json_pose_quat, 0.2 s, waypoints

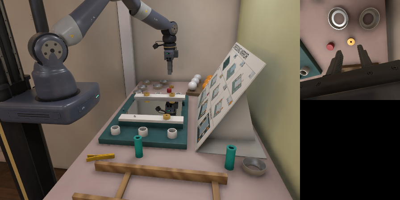R 454 441 97, 1 0 -100, 2 100 0, 37. Base. Camera 558 -658 375, -19 91 -37, 98 18 -5
{"arm": {"position": [0.454, 0.441, 0.097], "rotation": [0.004, 0.012, 1.000, -0.002], "gripper": 0.037}, "base": [0.000, 0.000, 0.000]}

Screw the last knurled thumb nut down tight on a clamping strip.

{"arm": {"position": [0.453, 0.446, 0.090], "rotation": [0.000, 0.000, 1.000, -0.001]}}
